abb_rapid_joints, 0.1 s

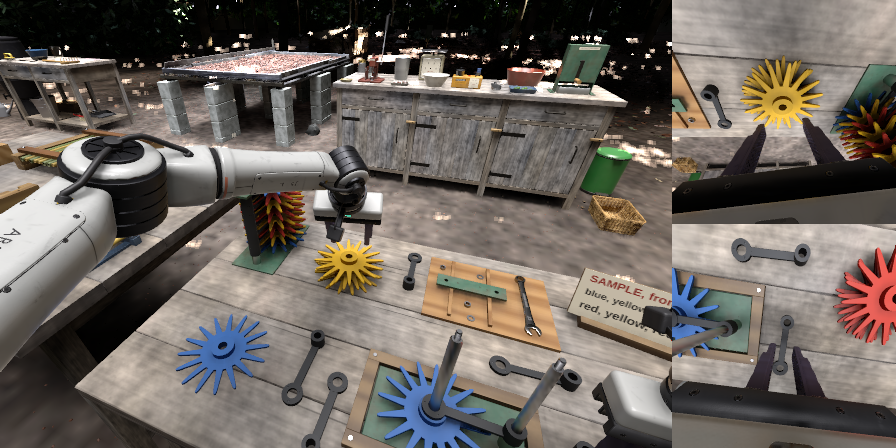R joints 111 50 -124 116 -85 69 60, 406 -234 64, 0 0 -100, 1 -100 0, 30. L joints 95 22 -109 61 -103 60 -120, 715 208 104, 48 11 -87, -23 97 0, 66. Torso joints 321. Base. Camera 153 32 530, 78 29 -55, 35 -94 0
T_ROB_R: MoveAbsJ [110.8,50.1,-123.9,115.7,-85.2,68.6,60.1], vmax, fine, tool0;
T_ROB_R: g_MoveTo 29.8;
T_ROB_L: MoveAbsJ [95.3,22.2,-108.6,61.3,-103.3,60.5,-120.3], vmax, fine, tool0;
T_ROB_L: g_MoveTo 66.0;
Set_torso [321.4];
Set_base [0.0,0.0,0.0];

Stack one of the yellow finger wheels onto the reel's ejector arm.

T_ROB_R: MoveAbsJ [110.5,50.2,-123.5,115.5,-85.1,68.9,60.0], vmax, fine, tool0;
T_ROB_L: MoveAbsJ [95.3,22.3,-108.6,61.5,-103.4,60.5,-120.1], vmax, fine, tool0;
Set_base [-0.1,0.0,0.0];
